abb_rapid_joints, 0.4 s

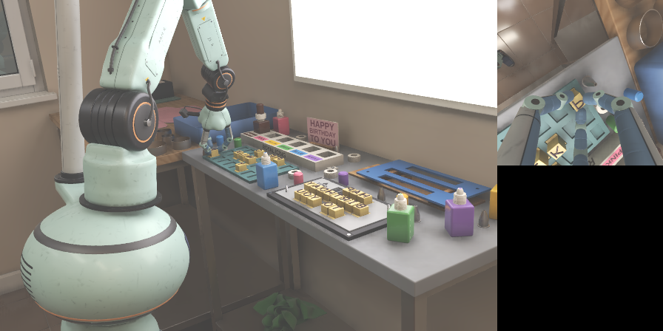R joints -38 27 115 39 21 -28, 334 372 34, 1 40 -92, 88 44 20, 20, tips 0 -19 146, 12 7 144, -17 11 146. Torso joints 259. Base. Camera -303 -1029 471, 45 84 -31, 86 -50 -9
MoveAbsJ [-37.5,27.3,114.9,39.4,20.6,-28.2], vmax, fine, tool0;
g_MoveTo 19.8;
Set_thumb [0.0,-19.4,146.1];
Set_index [11.9,6.6,143.6];
Set_middle [-17.2,11.5,146.1];
Set_torso [259.3];
Set_base [0.0,0.0,0.0];

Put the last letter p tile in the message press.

MoveAbsJ [-37.0,24.2,115.2,35.4,22.9,-24.3], vmax, fine, tool0;
g_MoveTo 1.1;
Set_thumb [0.0,-11.0,143.3];
Set_index [8.0,4.3,141.1];
Set_middle [-7.2,3.5,141.1];
Set_base [-0.1,0.0,0.0];
